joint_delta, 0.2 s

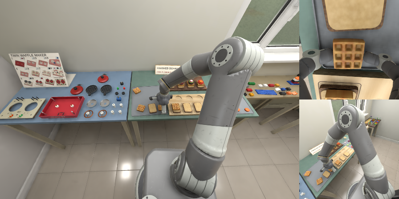R joints 21 36 36 119 -48 41 24, 522 80 18, 2 0 -100, 99 12 2, 51, tips 0 -40 163, 30 112 167, 0 35 163, -30 105 171. Torso joints 766. Base. Camera 15 159 778, 61 2 -79, 4 -100 0

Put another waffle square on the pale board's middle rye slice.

R501499501500501501499485t500502500i500493504m500497499r500499501 B500500500
